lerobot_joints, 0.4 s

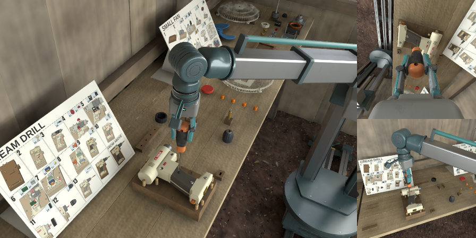R joints 38 104 225 225 0 -104 -54, 749 -539 274, 0 0 -100, 27 -96 0, 31. Torso joints 607. Base. Camera 1345 -275 920, -67 -31 -67, -46 89 5
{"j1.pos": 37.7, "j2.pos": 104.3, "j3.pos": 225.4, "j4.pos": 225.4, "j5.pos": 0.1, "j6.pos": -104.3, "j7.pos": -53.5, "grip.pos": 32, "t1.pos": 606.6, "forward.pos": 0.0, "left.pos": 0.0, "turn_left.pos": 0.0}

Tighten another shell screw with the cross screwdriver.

{"j1.pos": 35.8, "j2.pos": 104.6, "j3.pos": 215.7, "j4.pos": 215.7, "j5.pos": 0.0, "j6.pos": -104.7, "j7.pos": -111.3, "grip.pos": 23, "t1.pos": 606.6, "forward.pos": 0.1, "left.pos": 0.0, "turn_left.pos": 0.0}
